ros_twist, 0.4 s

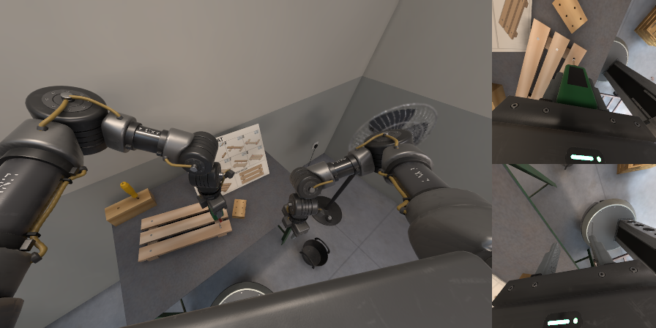R 348 -237 82, 0 0 -100, -99 -17 0, 57. L 420 46 209, 0 0 -100, -91 -42 0, 42. Base. Camera 128 -13 770, 66 -12 -75, -17 -98 0

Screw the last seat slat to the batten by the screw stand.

right_twist: {linear: {x: 0.000, y: 0.000, z: 0.000}, angular: {x: 0.00, y: 0.00, z: 0.00}}
right_gripper: {position: 0.057}
left_twist: {linear: {x: -0.001, y: 0.000, z: -0.024}, angular: {x: 0.00, y: 0.00, z: 0.00}}
left_gripper: {position: 0.032}
cmd_vel: {linear: {x: 0.000, y: 0.000}, angular: {z: 0.000}}
